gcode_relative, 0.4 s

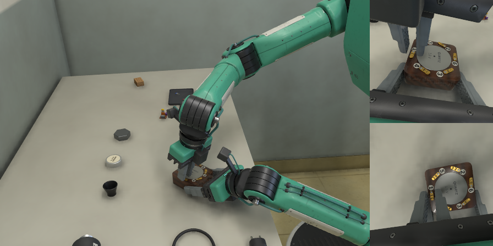R 664 93 57, 17 -20 -97, -76 -65 0, 14. L 622 86 19, 60 -68 -42, -75 -66 0, 85. Camera 719 879 672, -7 -86 -50, -99 11 -5

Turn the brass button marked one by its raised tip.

T1 G91 G1 X-1.5 Y-1.3 Z0.7
T2 G91 G1 X0.0 Y0.0 Z0.0 A0.0 B0.0 C0.0 S74.6
